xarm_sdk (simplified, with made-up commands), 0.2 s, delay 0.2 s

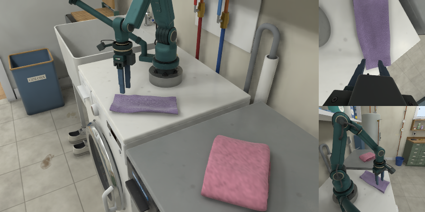R 210 -99 64, 10 2 -100, 99 -4 10, 38. Camera 990 275 595, -77 -24 -59, -29 96 0
arm.set_servo_cartesian([209.7, -99.2, 64.0, 174.5, -1.3, 88.0])
arm.set_gripper_position(400)

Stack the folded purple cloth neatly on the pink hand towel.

arm.set_servo_cartesian([213.1, -29.0, 78.1, 175.9, -5.8, 54.9])
arm.set_gripper_position(506)
